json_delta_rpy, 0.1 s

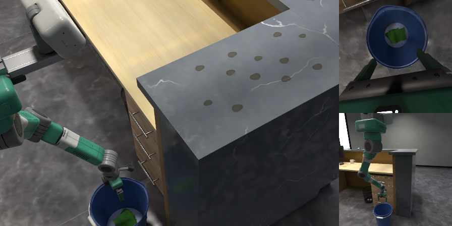R 283 108 394, 0 0 -100, 0 -100 0, 110. Base. Camera 114 -822 2026, 28 56 -78, 87 -49 -4

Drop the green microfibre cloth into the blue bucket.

{"arm": {"position": {"x": -0.2, "y": -0.4, "z": 8.0}}}
